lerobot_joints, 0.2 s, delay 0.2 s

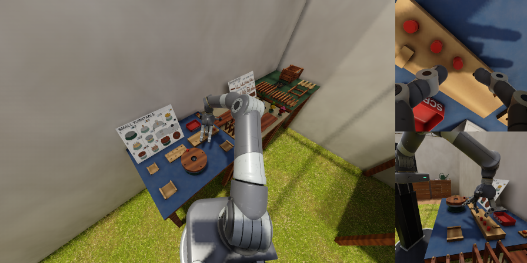R joints 16 64 30 70 -49 68 -165, 728 9 888, -6 1 -100, -96 28 6, 37, tips 0 -31 176, 30 125 157, 0 29 178, -30 125 157. Torso joints 836. Base. Camera 18 150 1703, 66 -6 -75, -9 -100 0
{"j1.pos": 16.1, "j2.pos": 63.6, "j3.pos": 29.6, "j4.pos": 69.7, "j5.pos": -49.2, "j6.pos": 67.7, "j7.pos": -165.2, "grip.pos": 25, "thumb_x.pos": 0.0, "thumb_y.pos": -31.4, "thumb_z.pos": 175.9, "index_x.pos": 30.3, "index_y.pos": 124.6, "index_z.pos": 157.1, "middle_x.pos": 0.0, "middle_y.pos": 29.3, "middle_z.pos": 178.0, "ring_x.pos": -30.3, "ring_y.pos": 124.6, "ring_z.pos": 157.1, "t1.pos": 836.0, "forward.pos": 0.0, "left.pos": 0.0, "turn_left.pos": 0.0}

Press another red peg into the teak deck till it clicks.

{"j1.pos": 16.2, "j2.pos": 63.8, "j3.pos": 29.5, "j4.pos": 69.7, "j5.pos": -49.2, "j6.pos": 66.9, "j7.pos": -164.8, "grip.pos": 25, "thumb_x.pos": 0.0, "thumb_y.pos": -31.3, "thumb_z.pos": 176.0, "index_x.pos": 30.3, "index_y.pos": 124.6, "index_z.pos": 157.3, "middle_x.pos": 0.0, "middle_y.pos": 29.4, "middle_z.pos": 177.9, "ring_x.pos": -30.3, "ring_y.pos": 124.0, "ring_z.pos": 157.7, "t1.pos": 836.0, "forward.pos": 0.0, "left.pos": 0.0, "turn_left.pos": 0.0}
